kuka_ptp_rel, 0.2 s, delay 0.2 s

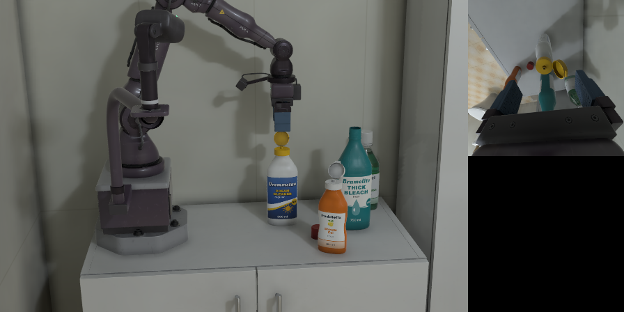R joints -13 14 -7 110 2 57 10, 362 42 276, 0 0 -100, 8 100 0, 94. Camera 148 -1629 716, 5 95 -30, 100 -6 -2

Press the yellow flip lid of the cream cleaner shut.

PTP_REL {A1 0.01, A2 1.58, A3 0.06, A4 1.04, A5 0.27, A6 -2.61, A7 0.36}
